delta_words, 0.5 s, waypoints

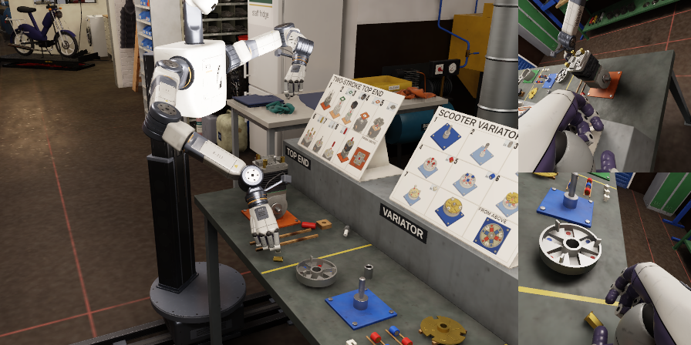R 48 747 1292, 26 97 3, 12 0 -99, 18, tips 17 23 106, 17 68 108, 7 43 74, -10 40 66, -21 38 59. L 124 466 2007, -1 100 0, 36 0 93, 15, tips 17 -26 106, 17 -68 107, 7 -43 74, -10 -40 66, -22 -40 59. Base. Camera 787, 0 36 93, 100 1 0

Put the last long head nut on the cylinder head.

R down 5 away 1 cw 21 tipright 5 close 4t500503500i500497500m499500500r500501500l500501500 L right 0 close 1t500500500i500500500m500500500r500500500l500500500 B500500500
